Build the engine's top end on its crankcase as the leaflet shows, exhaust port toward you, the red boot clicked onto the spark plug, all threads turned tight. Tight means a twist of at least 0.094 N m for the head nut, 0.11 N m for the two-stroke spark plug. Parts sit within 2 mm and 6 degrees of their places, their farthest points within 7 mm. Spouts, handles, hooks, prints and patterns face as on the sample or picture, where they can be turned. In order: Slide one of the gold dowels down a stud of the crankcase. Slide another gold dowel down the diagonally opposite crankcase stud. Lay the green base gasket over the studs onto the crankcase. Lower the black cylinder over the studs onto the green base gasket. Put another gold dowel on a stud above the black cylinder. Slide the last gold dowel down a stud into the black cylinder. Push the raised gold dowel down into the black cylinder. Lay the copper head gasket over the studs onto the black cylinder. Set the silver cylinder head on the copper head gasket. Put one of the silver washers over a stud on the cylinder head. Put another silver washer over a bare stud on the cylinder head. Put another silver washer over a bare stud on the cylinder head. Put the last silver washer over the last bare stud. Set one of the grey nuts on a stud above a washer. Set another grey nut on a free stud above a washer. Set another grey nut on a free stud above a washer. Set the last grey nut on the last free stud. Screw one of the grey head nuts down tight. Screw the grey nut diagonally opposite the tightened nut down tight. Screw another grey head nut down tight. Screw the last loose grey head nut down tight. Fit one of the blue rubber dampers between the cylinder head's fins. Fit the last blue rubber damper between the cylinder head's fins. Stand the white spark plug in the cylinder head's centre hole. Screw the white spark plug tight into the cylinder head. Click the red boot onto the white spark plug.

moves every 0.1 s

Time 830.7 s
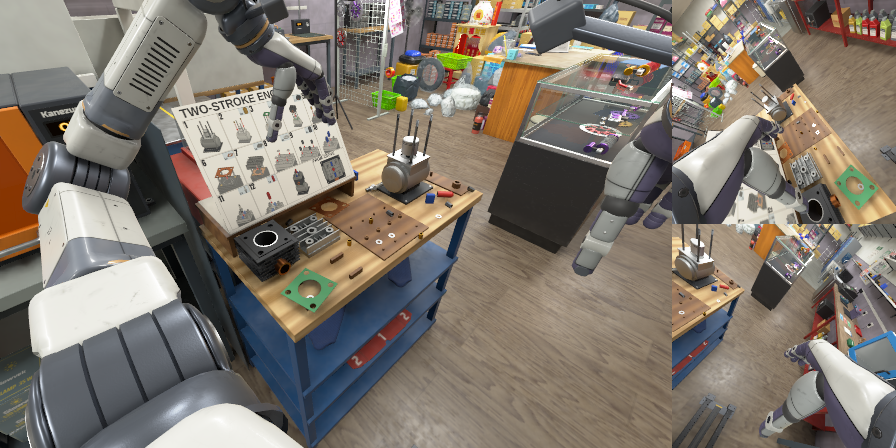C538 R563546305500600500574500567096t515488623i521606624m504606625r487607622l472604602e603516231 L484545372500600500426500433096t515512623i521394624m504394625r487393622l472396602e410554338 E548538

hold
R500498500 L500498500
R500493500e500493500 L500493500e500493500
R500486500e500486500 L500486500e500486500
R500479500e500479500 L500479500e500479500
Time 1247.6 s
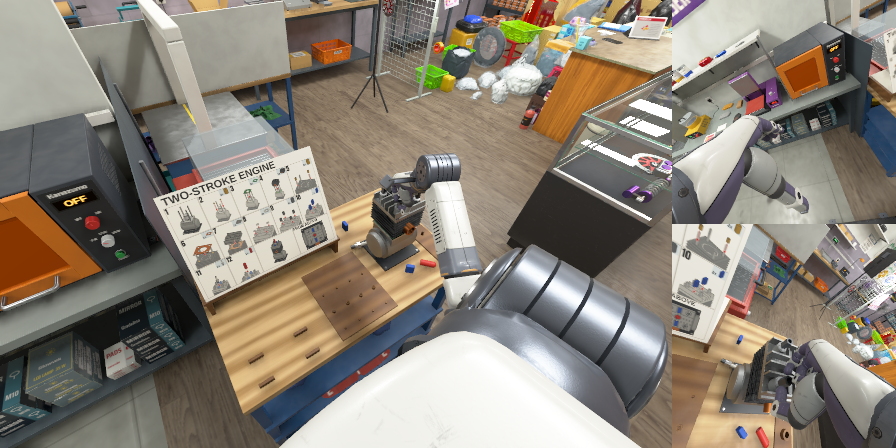C546 R541643401501600500468500595010t518529607i517565608m507543574r490541565l478539560e562627305 L355575210512598512570500429096t515512623i521394624m504394625r487393622l472396602e401582135 E456547

R500500502499443501500e532474525
R500500501499443501500
R499499501500443501500
R499499501500443501500
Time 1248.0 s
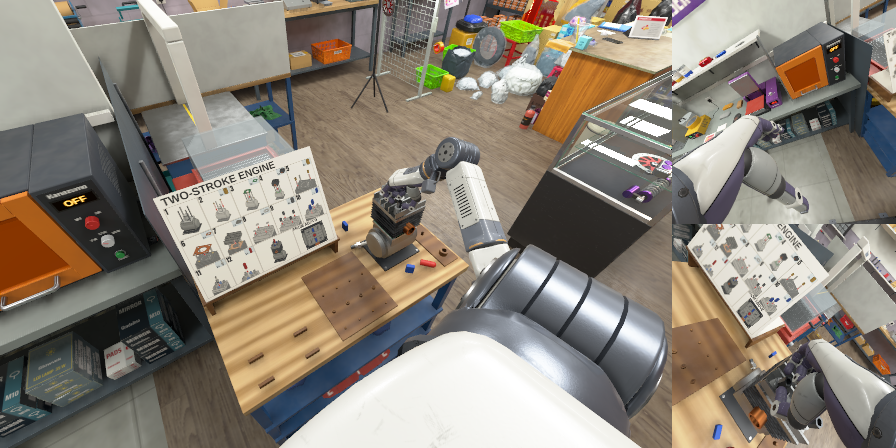C546 R541644401501600500417501555010t518529607i517565608m507543574r490541565l478539560e572616315 L355575210512598512570500429096t515512623i521394624m504394625r487393622l472396602e400582135 E456547

R499499501499443501500
R500500501499444500500
R500499500500451500500
R501499500500461500500
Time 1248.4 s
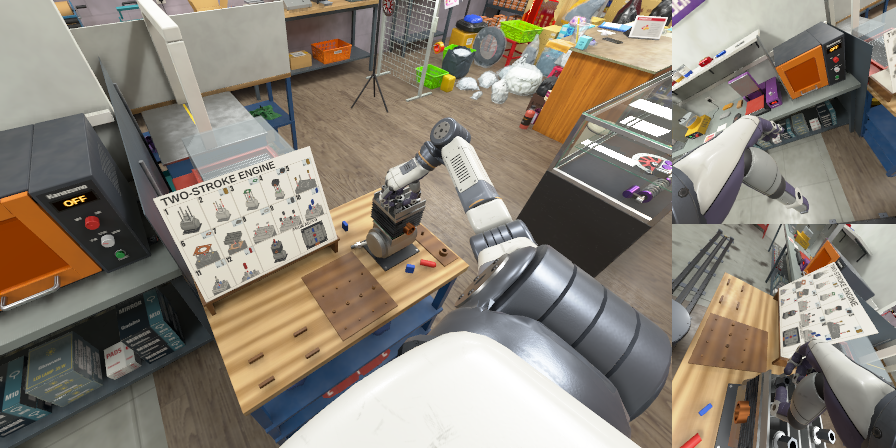C547 R540644401501600500403501477010t518529607i517565608m507543574r490541565l478539560e571602331 L355575210512598512570500429096t515512623i521394624m504394625r487393622l472396602e401582135 E456547

R500499499500477501500
R501499500500490500500
R500500499
hold
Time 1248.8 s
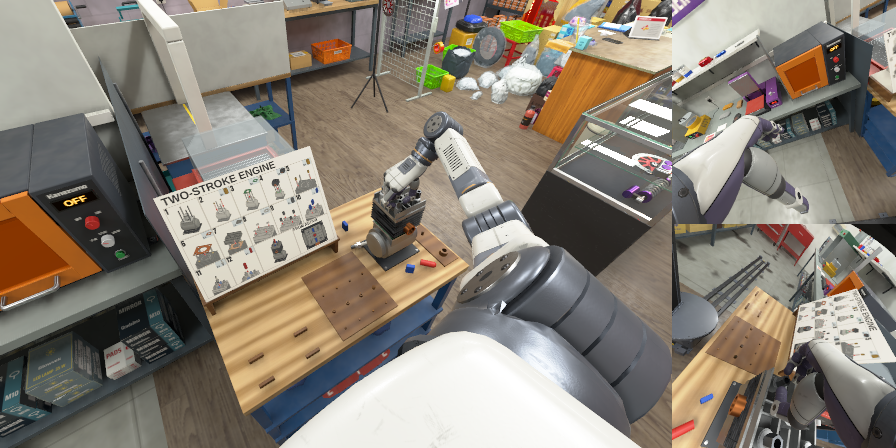C546 R541643401500600500410500457010t518529607i517565608m507543574r490541565l478539560e569598336 L355575210512598512570500429096t515512623i521394624m504394625r487393622l472396602e401582135 E456547

hold
R500501501500501500500t500505500i501495500
hold
R500500500500502500500i501495500e503499499
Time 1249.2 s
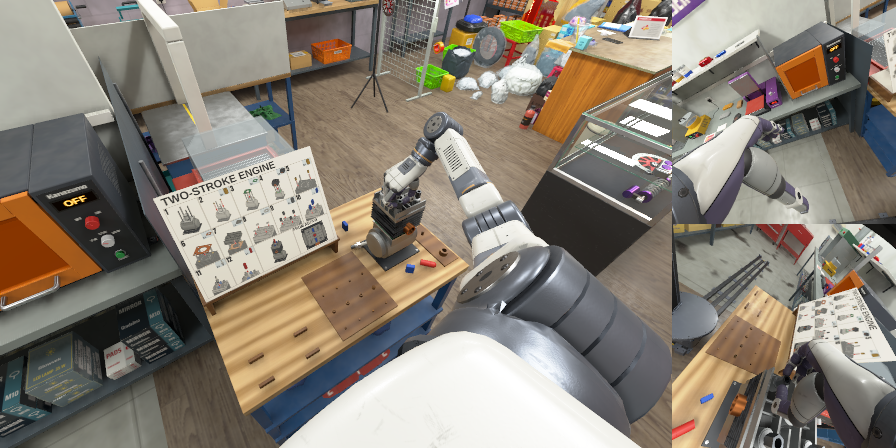C547 R541643401500600500409501458005t518532607i518561608m507543574r490541565l478539560e569599336 L355575210512598512570500429096t515512623i521394624m504394625r487393622l472396602e401582135 E456547

R500500500500504500500t500498500i501495500e507498497
R500500500500514500500i500495500
R500500500500526500500t501505497i501495497
R501500500500541500500t502519490i503485489m500500498r500500498l501501498
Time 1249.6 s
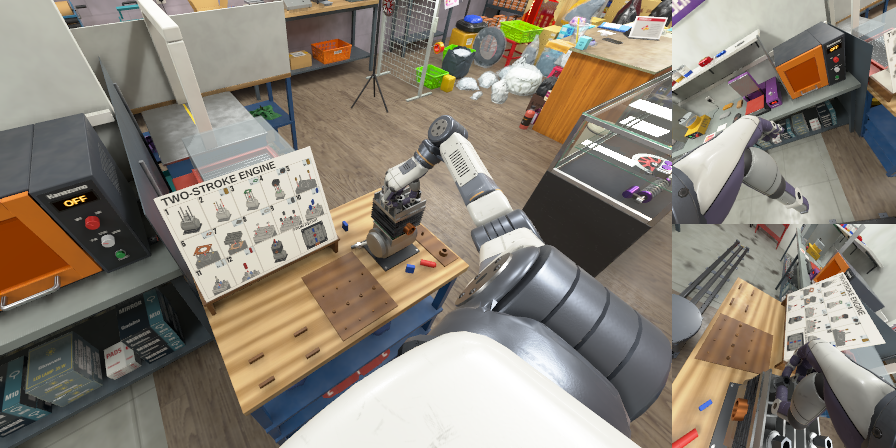C547 R541644401501600500402501480004t517531606i519557608m507543574r490541565l478539559e573600332 L355575210512598512570500429096t515512623i521394624m504394625r487393622l472396602e401582135 E456547

R502500500500551501500t504529481i506477480m500500497r500500497
R502500499500556501500t505531477i506475477m500500497l501500497
R501500499500558500500t507532476i507473477m500500497r500500497l500500498e503534455
R500500498500558500500m500500497r500500497l500500498
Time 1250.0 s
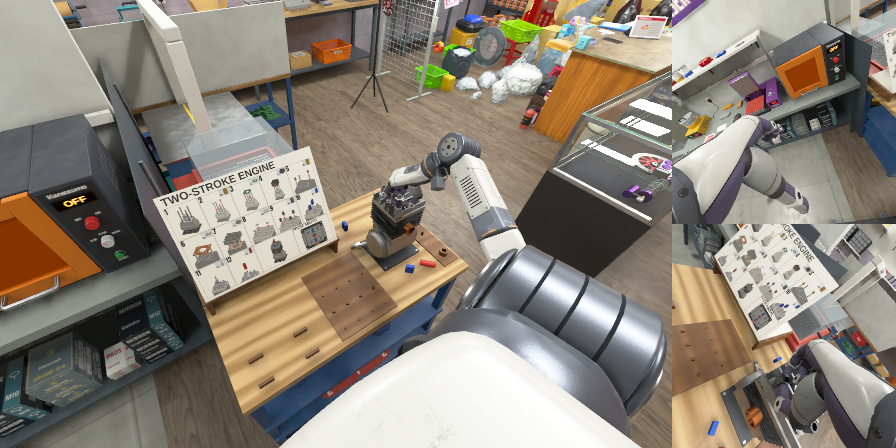C547 R541644401500600499413501550001t516534606i519558608m507543570r490541562l479540556e577612317 L355575210512598512571500429096t515512623i521394624m504394625r487393622l472396602e400582135 E456547

R500500498501558500500i507472476m500500497l500500498
R499500499501558500500m500500497r500500497l501501498e479529470
R499500499500557499500
R499500499500558500500m500500497r500501497l500501498
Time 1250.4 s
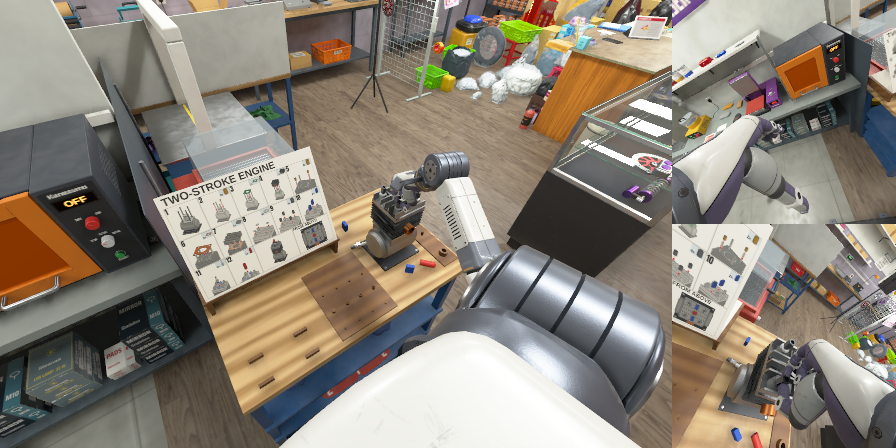C546 R542644401500600500471500596001t516535607i518558608m507543566r490541559l479540554e571623305 L355575210512598512570500429096t515512623i521394624m504394625r487393622l472396602e400582135 E456547

R498500499500557500500
R498500499500558500500i507471475m500501498l500500498e441519502
R498500499499558499500
R497500500499558499500m500501499r499501499l500501499
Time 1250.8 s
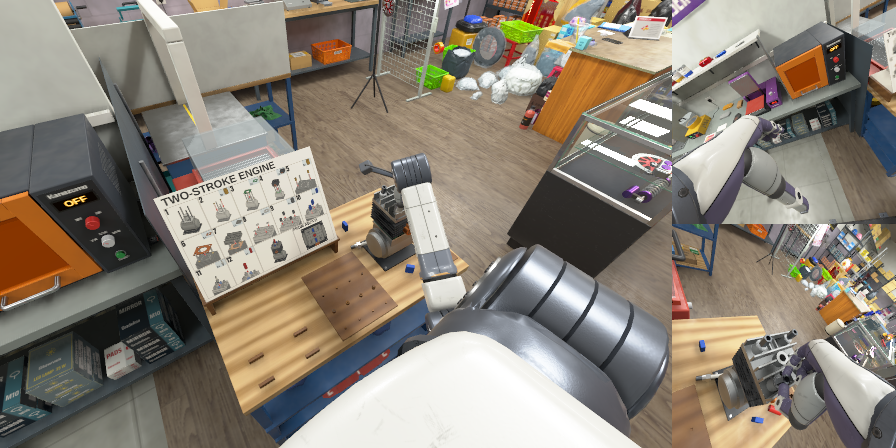C546 R542644400500600500545500589001t516535606i519558608m507544564r490541557l479541552e552630304 L355575210512598512570500429096t515512623i521394624m504394625r487393622l472396602e401582135 E456547

R497500500499558500500
R497500500500558500500
R498500500499558500500
R498500501499558500500e439476534
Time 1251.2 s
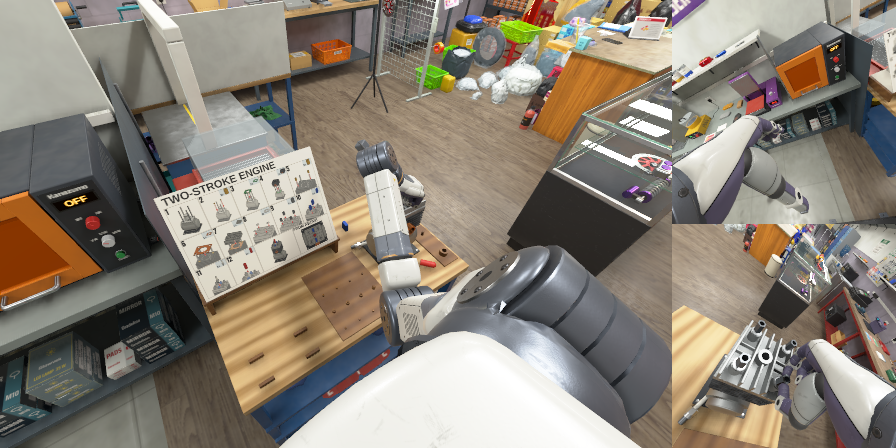C546 R542644400500600501594500534001t516535607i519558608m507545563r490542556l478542551e532627313 L355575210512598512570500429096t515512623i521394624m504394625r487393622l472396602e401582135 E456547

R498500501499556500500
R497500501499550500500e457468534
R498500501499539500500e469469528
R499500501499524500500
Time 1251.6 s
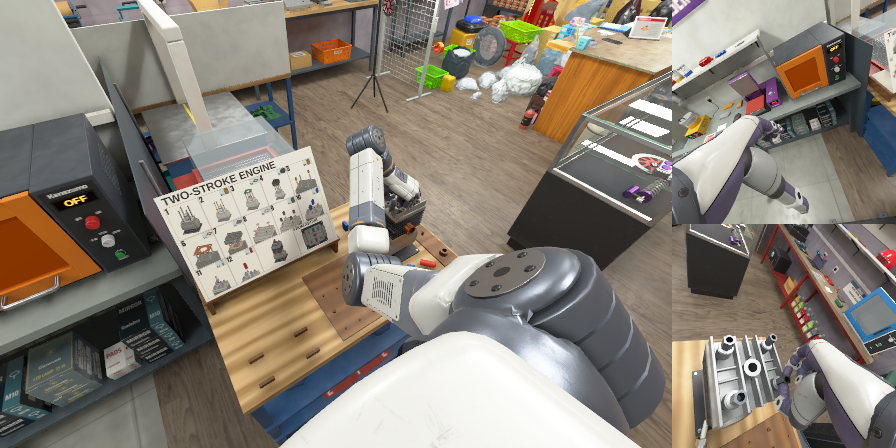C546 R542644400500600501598500479001t516535606i519558608m507545563r490542556l478542551e515617324 L355575210512598512570500429096t515512623i521394624m504394625r487393622l472396602e401582135 E456547

hold
hold
hold
Rt505524483i505476483
R500500501500497501500t502509495i502491495
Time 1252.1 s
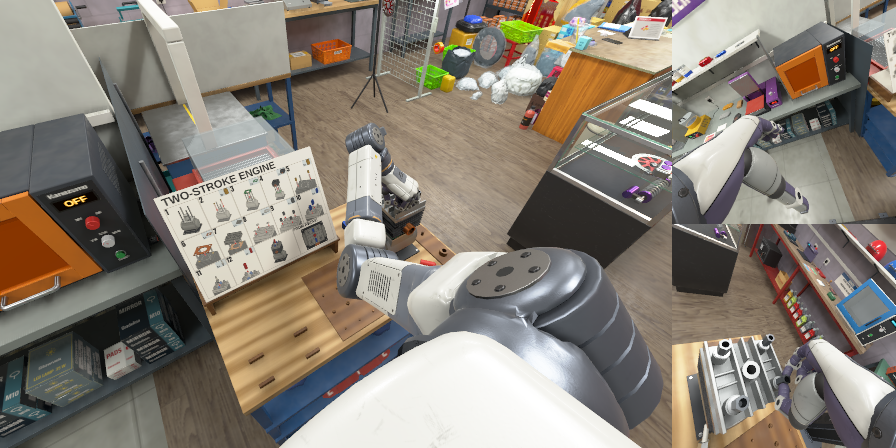C546 R541644400501600500595499470001t516535606i519558608m507545563r490542556l478542551e512614326 L355575210512598512570500429096t515512623i521394624m504394625r487393622l472396602e401582135 E456547

R500500501500486501500t500499500i500501500
R500500502500473501500t500497500i499503500
R501500501500459500500t500495500i499505500
R501500501500449500500t501493501i499506499m500499505r500499502l500499501
